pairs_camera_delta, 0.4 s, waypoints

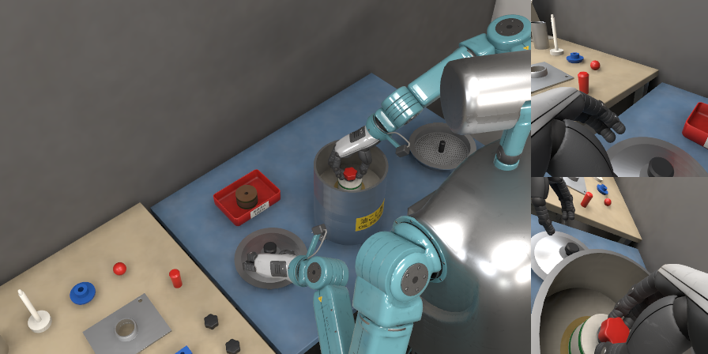R 202 -8 1487, 7 68 73, -99 -1 10, 23, tips 17 27 124, 21 66 126, 4 64 125. L 12 182 1441, -2 -5 100, 99 -11 2, 65, tips 15 -7 124, 21 -86 125, 4 -86 125. Base. Camera 1283, -6 -67 -74

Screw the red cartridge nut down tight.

R: position x=+0 y=-1 z=+1 rotation rx=+3.7 ry=+33.0 rz=+36.8 grip=-14 thumb thumb_x=+0 thumb_y=+25 thumb_z=-8 index index_x=-1 index_y=-19 index_z=-7 middle middle_x=+1 middle_y=-8 middle_z=-3 | L: position x=+0 y=+0 z=+0 grip=-1 thumb thumb_x=+0 thumb_y=+0 thumb_z=+0 middle middle_x=+0 middle_y=-1 middle_z=+0 | base forward=+0 left=+0 turn_left=+0.0
